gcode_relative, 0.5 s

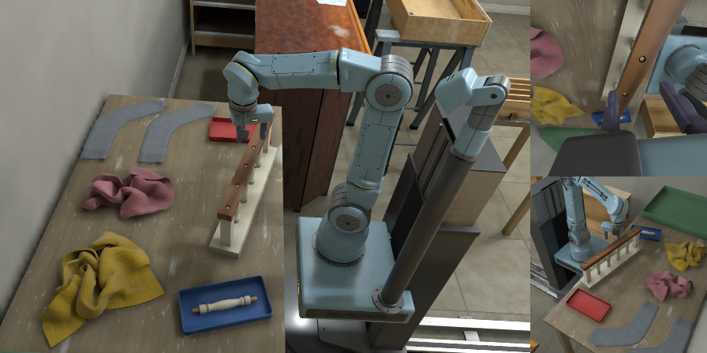R 377 -69 1007, 0 0 -100, -96 -29 0, 52. Camera 359 842 1758, -4 -71 -70, -100 -1 8

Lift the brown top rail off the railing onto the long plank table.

G91 G1 X-0.2 Y0.2 Z-25.1 A0.4 B0.2 C-27.2 S51.9
